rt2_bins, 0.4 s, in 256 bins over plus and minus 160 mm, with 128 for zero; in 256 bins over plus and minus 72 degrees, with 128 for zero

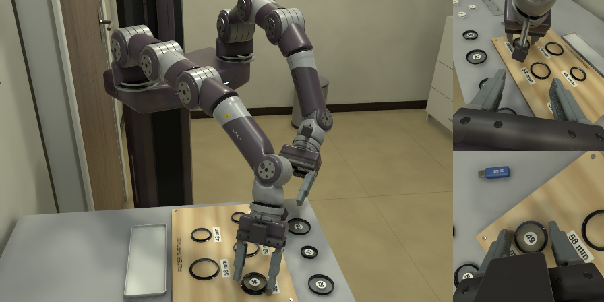R 691 -306 815, 25 -44 -86, -87 -49 -1, 61. L 593 -122 890, 31 -82 -48, -94 -35 0, 68. Camera 1189 -803 1491, -67 57 -48, 65 76 0

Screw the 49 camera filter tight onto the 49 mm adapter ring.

0 128 128 129 128 128 174 89 128 128 128 128 128 128 69
